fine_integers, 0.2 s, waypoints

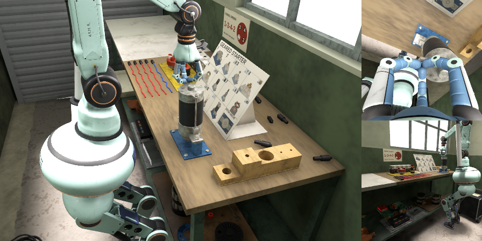R 265 11 1021, 0 0 -100, -8 -100 0, 5, tips 0 -10 133, 10 4 133, -9 6 133. Base. Camera -69 -933 1509, 26 79 -55, 95 -31 0
26502,1122,102134,31380,-1313,67,501,0,-1028,13258,978,419,13282,-851,631,13284,0,0,0

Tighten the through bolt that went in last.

26480,1143,102127,31351,-1860,67,0,0,243,12257,-972,-171,11790,549,-757,11785,-2,15,0
